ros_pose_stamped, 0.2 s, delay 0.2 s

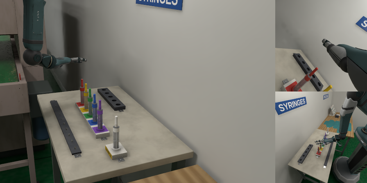R 516 68 183, 47 5 -88, 88 10 47, 27, tips 56 104 74, 26 138 103, 4 153 102. Base. Camera -145 -1120 597, 64 69 -34, 74 -67 3
pose: {position: {x: 0.5156, y: 0.0679, z: 0.1825}, orientation: {x: 0.645, y: 0.724, z: 0.181, w: 0.162}}
gripper: {position: 0.0269}
thumb: {thumb_x: 0.0557, thumb_y: 0.1037, thumb_z: 0.0741}
index: {index_x: 0.0259, index_y: 0.1382, index_z: 0.1032}
middle: {middle_x: 0.0039, middle_y: 0.1530, middle_z: 0.1017}
base: {forward: 0.0000, left: 0.0000, turn_left: 0.000}

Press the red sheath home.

pose: {position: {x: 0.5071, y: 0.0666, z: 0.1794}, orientation: {x: 0.645, y: 0.725, z: 0.180, w: 0.160}}
gripper: {position: 0.0283}
thumb: {thumb_x: 0.0565, thumb_y: 0.1040, thumb_z: 0.0744}
index: {index_x: 0.0267, index_y: 0.1417, index_z: 0.0986}
middle: {middle_x: 0.0041, middle_y: 0.1532, middle_z: 0.1025}
